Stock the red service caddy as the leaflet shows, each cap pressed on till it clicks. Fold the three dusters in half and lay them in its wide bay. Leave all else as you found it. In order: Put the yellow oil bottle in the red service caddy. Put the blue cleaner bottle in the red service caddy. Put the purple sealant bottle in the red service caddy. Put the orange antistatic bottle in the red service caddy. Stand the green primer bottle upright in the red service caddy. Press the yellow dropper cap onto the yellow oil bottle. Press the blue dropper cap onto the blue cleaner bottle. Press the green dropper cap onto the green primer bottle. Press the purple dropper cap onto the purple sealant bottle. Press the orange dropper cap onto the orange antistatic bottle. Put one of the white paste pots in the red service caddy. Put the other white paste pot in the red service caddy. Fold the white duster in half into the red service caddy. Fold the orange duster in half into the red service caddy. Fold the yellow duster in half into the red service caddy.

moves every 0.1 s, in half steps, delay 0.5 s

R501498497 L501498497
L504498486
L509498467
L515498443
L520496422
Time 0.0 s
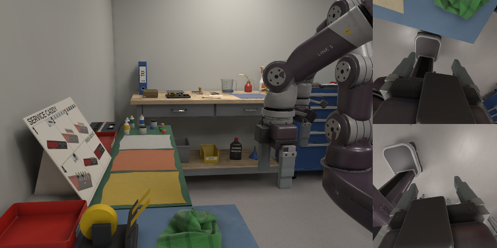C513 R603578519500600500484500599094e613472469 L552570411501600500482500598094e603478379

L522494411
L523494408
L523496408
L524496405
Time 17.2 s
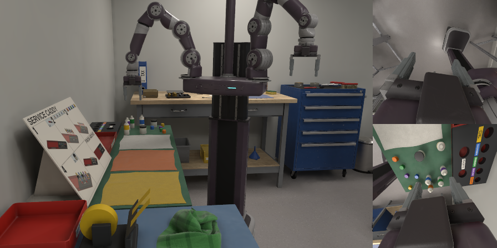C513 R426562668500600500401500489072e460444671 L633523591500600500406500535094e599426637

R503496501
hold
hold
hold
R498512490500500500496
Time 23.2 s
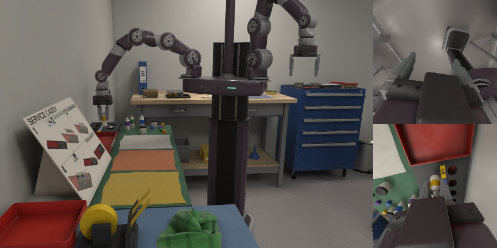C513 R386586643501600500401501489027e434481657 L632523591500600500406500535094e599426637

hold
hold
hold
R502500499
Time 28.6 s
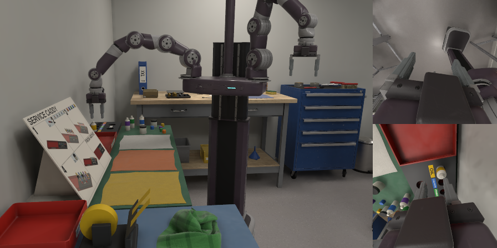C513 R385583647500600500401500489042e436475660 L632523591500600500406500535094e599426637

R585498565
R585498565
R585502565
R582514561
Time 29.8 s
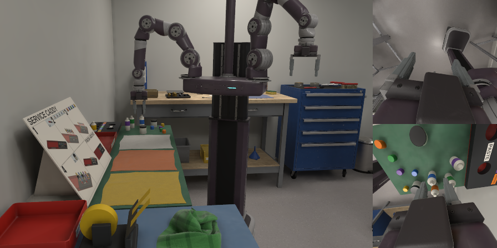C513 R434586683500600500401500489042e448460682 L633523591500600500406500535094e599426637

R498520501498500501500
R496530501e487530505 Le500498500
R498536501e492536503 Le499498498
R500538500e496540501 Le500498500
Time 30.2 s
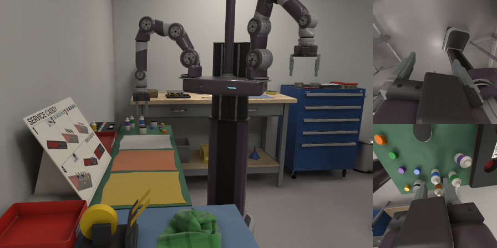C513 R436587684500600501401500489042e448460682 L632523591500600500406500535094e599426637

R501538497e491538499
R502528499e494530500 Le498502501
R500518500
hold
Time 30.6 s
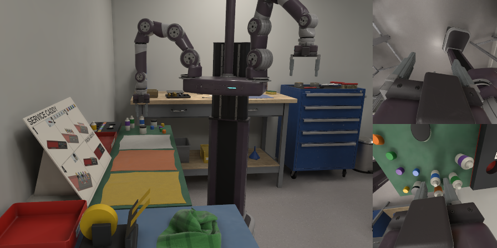C513 R435592684500600500401500489042e446466683 L632522591500600500406500535094e599425637

R502502499
hold
hold
R502498499500500500495
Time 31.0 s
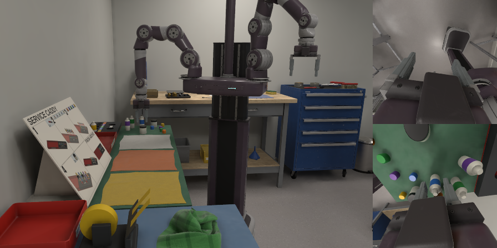C513 R435599684500600500401500489042e445472683 L632523591500600500406500535094e599426637

hold
R502498499500500500495
hold
R500500500500500500495
hold
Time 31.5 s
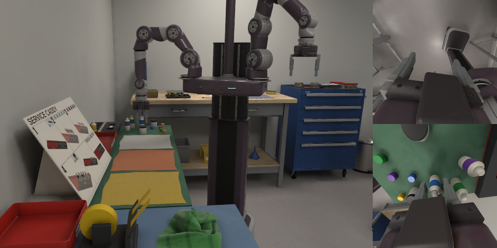C513 R435599684500600500401500489042e444473683 L632523591500600500406500535094e599426637

R500498500500500500495
hold
R500498500500500500495
hold
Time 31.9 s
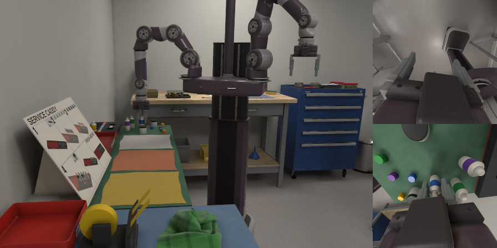C513 R435599684500600500401500489028e444473683 L632523591500600500406500535094e599426637

R502500499
hold
hold
R502476499
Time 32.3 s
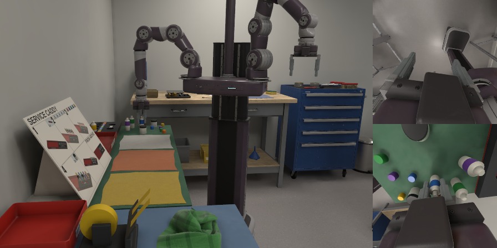C513 R435599684500600500401500489027e444472683 L632523591500600500406500535094e599426637

R502452499e511454500 Le500498500
R502424499e515430499 Le498498501
R499412498e525420497 Le498500501
R486418492e534430489
R471432485e530450483
R450456474e511476477
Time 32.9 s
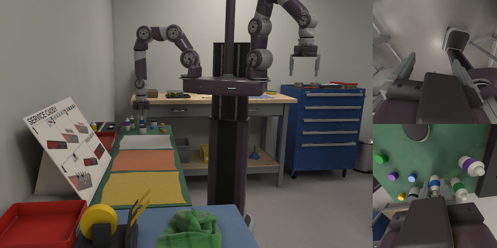C513 R435596684500600500401500489027e446468683 L632523591500600500406500535094e599426637

R431476463e490500472
R418492456e476516470
R413496453e470524471
R410498452e468530471
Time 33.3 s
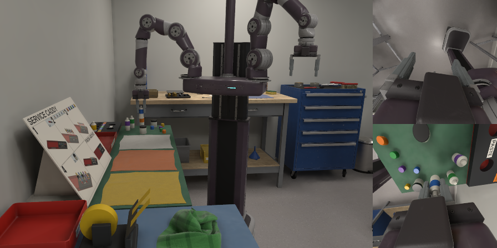C513 R433580683500600500401500489027e452454681 L633523591500600500406500535094e599426637

R411498454e469532473
R413500455e469536473
R413498453e468540476
R410498452e465548474
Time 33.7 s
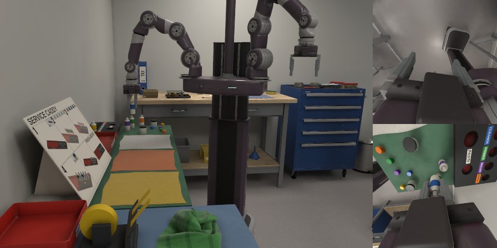C513 R419576675501600500401501489027e448456675 L632523591500600500406500535094e599425637

R411500454
R415504454
R423510458
R445534471
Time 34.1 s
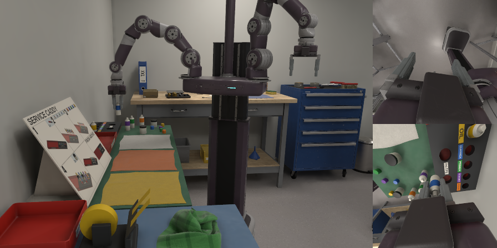C513 R400576666501600500401501489027e441464669 L632523591500600500406500535094e599426637

R467558485
R487558494
R497540499
R503520501
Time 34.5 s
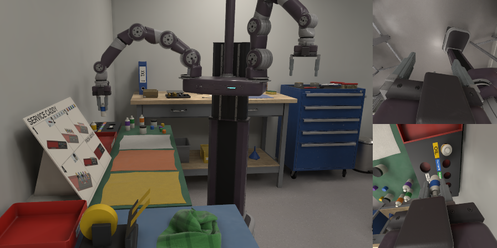C513 R382576656501600500401501489027e434476664 L632523591500600500406500535094e599426637

hold
hold
hold
hold
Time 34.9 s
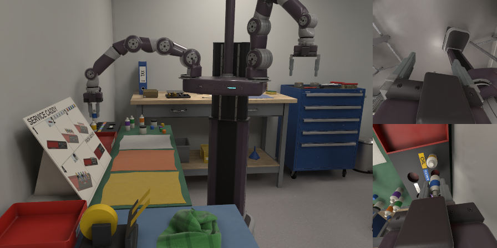C513 R375586653501600500401501489027e430488663 L632523591500600500406500535094e599426637

R503500501
R503502501
R503506501501502502500
R503508501
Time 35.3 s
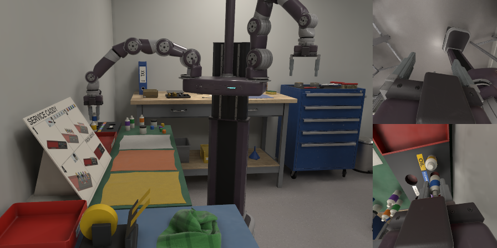C513 R375588653500600500401500489027e430489663 L632523591500600500406500535094e599426637

R504508501
R503508501
R502508499
R502508499
R502508499
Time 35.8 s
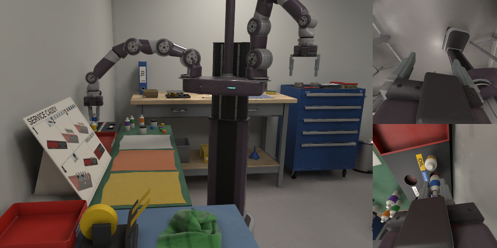C513 R375590653500600500401500490027e430490663 L632523591500600500406500535094e599426637

R503508501
R503508501
R503508501
R503506501
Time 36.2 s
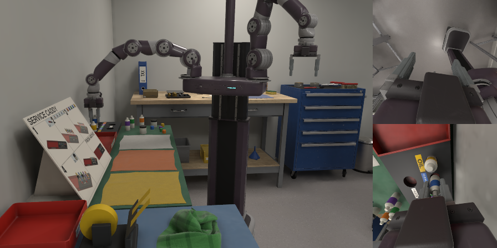C513 R375592653500600500401500490027e430492663 L632523591500600500406500535094e599426637

R503506501
R503508501
R502510499
R502508499
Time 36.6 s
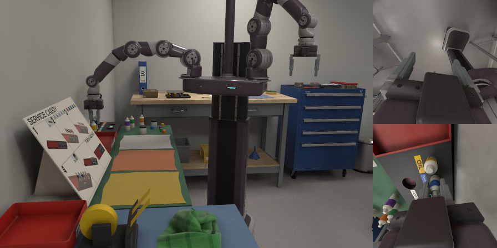C513 R375594653500600500401500490027e429493663 L632523591500600500406500535094e599426637

R503508501
R501508502
R501508502
R503498501
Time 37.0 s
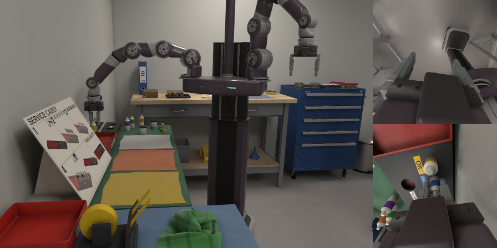C513 R375597653500600500401500490027e429495663 L632523591500600500406500535094e599426637

hold
hold
hold
hold
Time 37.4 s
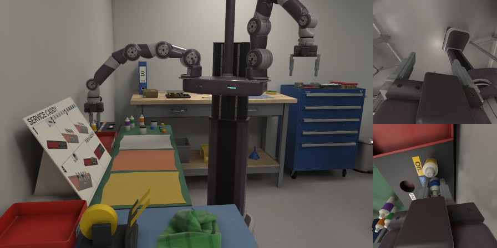C513 R376598653500600500401500490027e429497663 L633523591500600500406500535094e599426637

hold
R500498500500500500515
hold
hold
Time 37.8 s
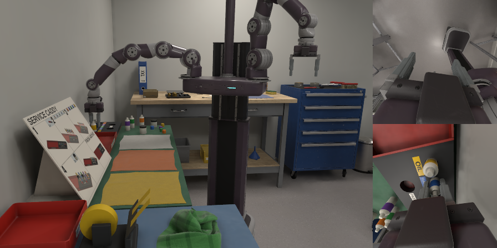C513 R376598653500600500401500490027e429496663 L632523591500600500406500535094e599426637

hold
R503494501
R503484501
R503472501
R502456499
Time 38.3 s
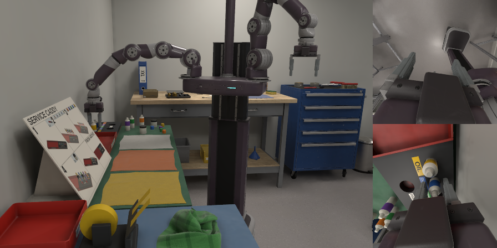C513 R375598653500600500401500490042e429497663 L632523591500600500406500535094e599426637

R504448501
R502454499
R503470501
hold
R503494501
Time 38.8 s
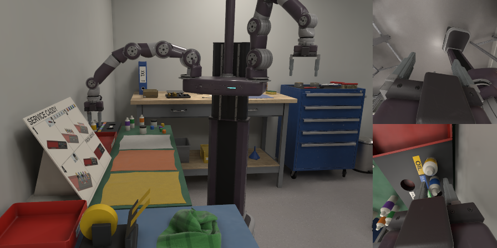C513 R375595653500600500401500490042e430493663 L632523591500600500406500535094e599426637

hold
hold
hold
hold
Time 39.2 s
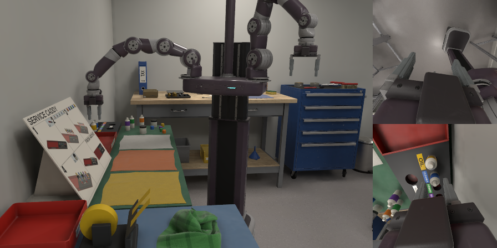C513 R375587653499600500401499490042e430487663 L632523591500600500406500535094e599426637

R517488511
R534478524500498500500
R552470538
R567472550
R574482558
R578492561
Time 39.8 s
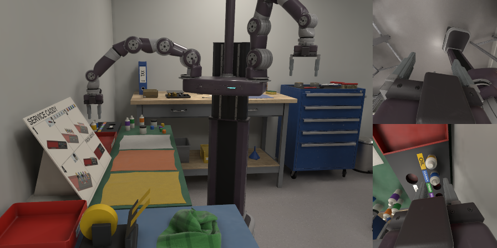C513 R376587653500600500401500490042e431486663 L632523591500600500406500535094e599426637

R578496561
R576498562
R576500562
R577502559
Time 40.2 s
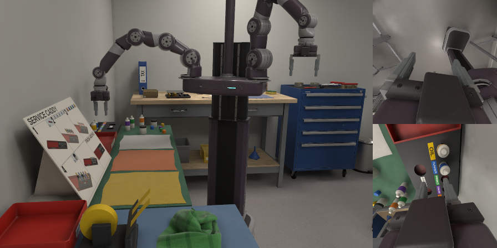C513 R387582661499600500401499489042e436472669 L632523591500600500406500535094e599426637

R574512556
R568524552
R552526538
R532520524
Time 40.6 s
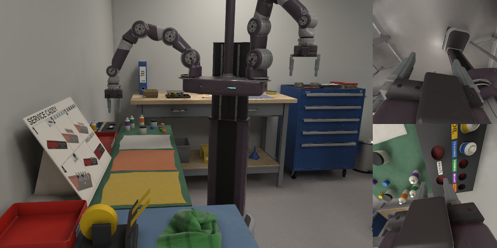C513 R402581674499600500401499489042e441464676 L632523591500600500406500535094e599426637

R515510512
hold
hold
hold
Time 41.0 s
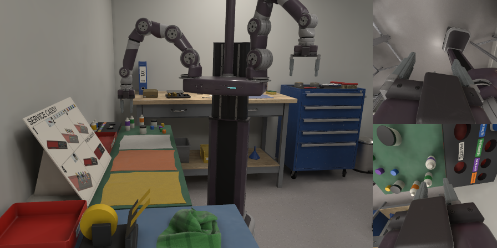C513 R417585685499600500401499489042e444463683 L633523591500600500406500535094e599426637

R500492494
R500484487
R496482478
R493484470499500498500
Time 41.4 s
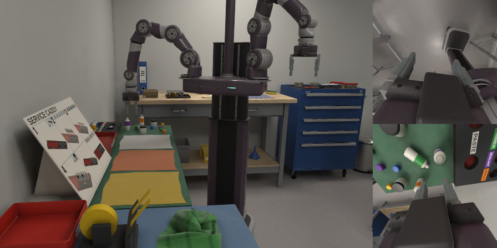C513 R420587688500600500401500489042e444464685 L632523591500600500406500535094e599426637

R491490465
R493496462
R493500462
R493500462
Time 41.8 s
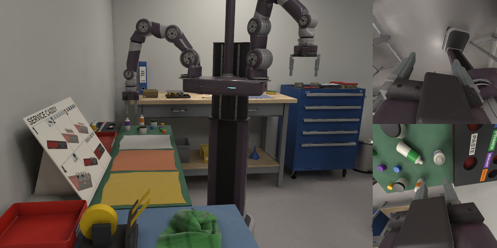C513 R419585686500600500401500489042e445462683 L632523591500600500406500535094e599426637

R493506469
R496514478
R498518488
R501514497
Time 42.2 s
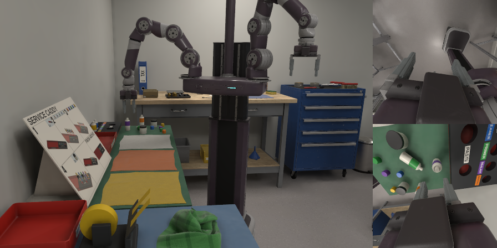C513 R417584679501600500401501489042e444462677 L632523591500600500406500535094e599426637

hold
hold
hold
R500512500501500502500
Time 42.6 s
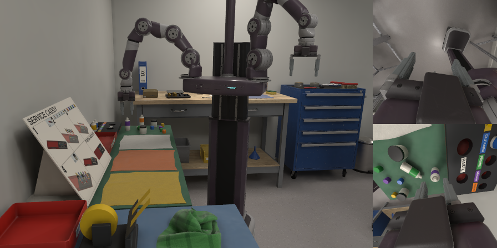C513 R416586673501600500401501489042e443465674 L632523591500600500406500535094e599426637

R500528500
R500544500
R502550499
R503542501
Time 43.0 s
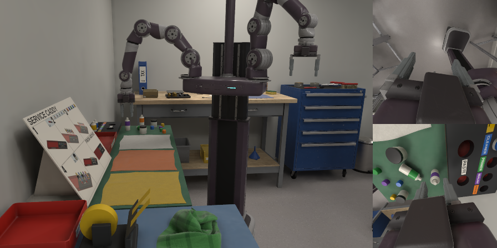C513 R416587673501600500401501489042e442465674 L632523591500600500406500535094e599426637

R501524502
R500510500
R502502499
hold
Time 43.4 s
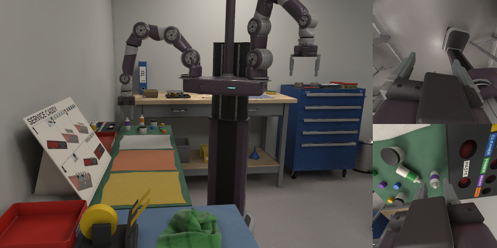C513 R416594673500600500401500489042e439472674 L632523591500600500406500535094e599426637

hold
R500498500500500500495
hold
R502498499500500500495
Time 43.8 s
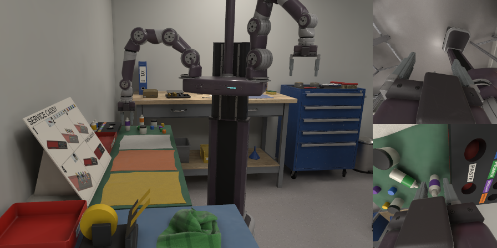C513 R416599673500600500401500489042e438475674 L632523591500600500406500535094e599426637

hold
R502498499500500500495
hold
R501498502500500500495
